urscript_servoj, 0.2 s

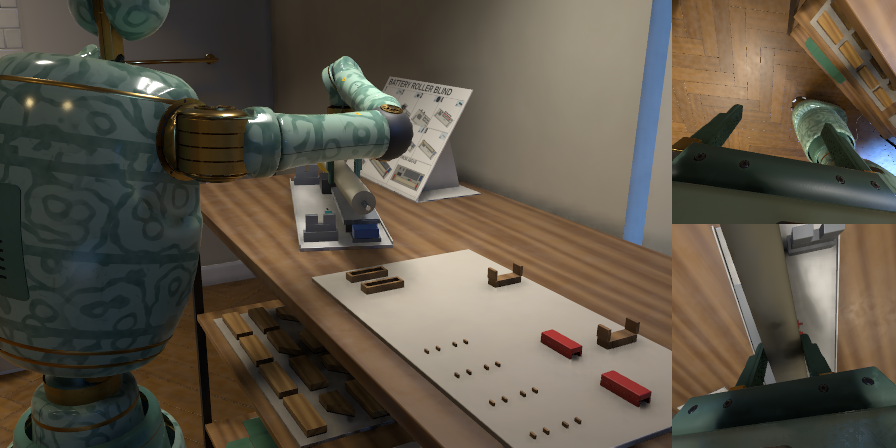R joints 100 26 -73 83 -144 132 143, 582 -139 106, -1 -1 -100, -71 71 0, 45. L joints 112 90 -81 132 146 -128 89, 361 381 128, 0 0 -100, 0 -100 0, 110. Torso joints 207. Base. Camera -577 -955 442, 77 56 -30, 58 -81 -1
servoj([1.7410, 0.4535, -1.2800, 1.4540, -2.5166, 2.3019, 2.4942]) # right
rq_move(151) # right
servoj([1.9468, 1.5696, -1.4126, 2.3106, 2.5559, -2.2271, 1.5538]) # left
rq_move(0) # left
set_torso([0.207])
set_base([0.000, 0.000, 0.0000])

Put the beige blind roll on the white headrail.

servoj([1.7534, 0.2422, -1.2879, 1.2328, -2.5442, 2.2579, 2.5341]) # right
rq_move(177) # right
servoj([1.9471, 1.5716, -1.4125, 2.3112, 2.5558, -2.2252, 1.5515]) # left
